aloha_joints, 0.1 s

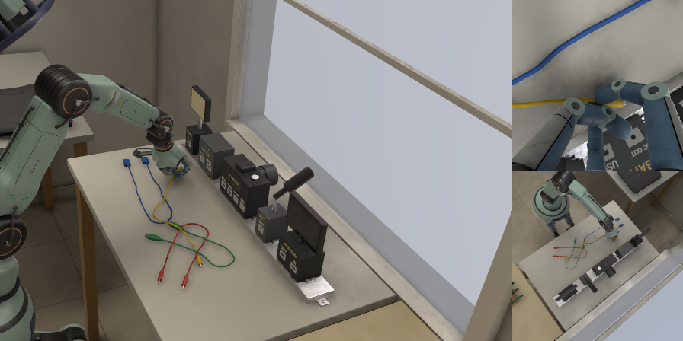R joints -27 14 102 -1 29 -11, 505 265 11, 32 25 -92, 73 55 40, 14, tips 0 28 102, 8 1 128, -9 1 128. Torso joints 64. Base. Camera 25 -1316 1071, 37 77 -53, 92 -37 10
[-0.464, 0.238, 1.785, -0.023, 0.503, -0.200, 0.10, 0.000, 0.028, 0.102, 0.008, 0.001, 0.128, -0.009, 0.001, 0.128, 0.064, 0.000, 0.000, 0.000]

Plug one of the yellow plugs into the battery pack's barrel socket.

[-0.479, 0.204, 1.756, -0.063, 0.565, -0.123, 0.00, 0.000, 0.028, 0.102, -0.003, 0.001, 0.121, 0.002, 0.000, 0.121, 0.064, 0.000, 0.000, 0.000]
